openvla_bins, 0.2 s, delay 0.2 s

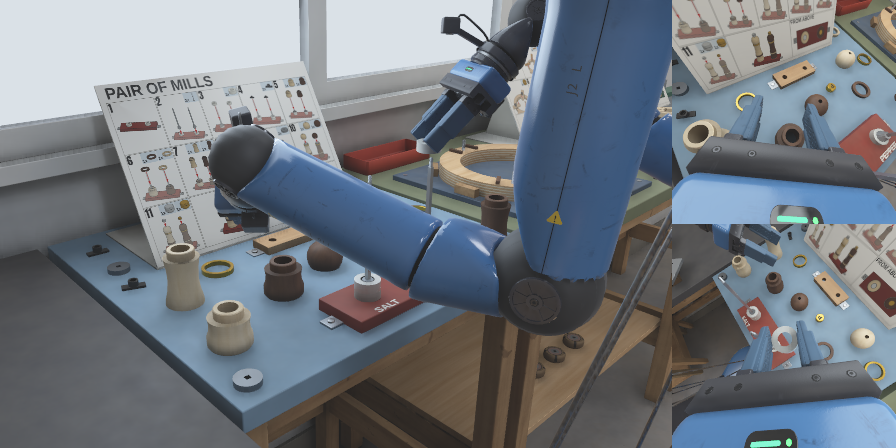R 135 -127 918, -67 74 8, -30 -36 88, 36. L -103 -16 876, -3 22 97, 100 -1 4, 57. Base. Camera 422, 0 -93 -38

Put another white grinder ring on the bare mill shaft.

127 132 114 129 123 126 1 128 128 128 128 128 128 155 128 128 128
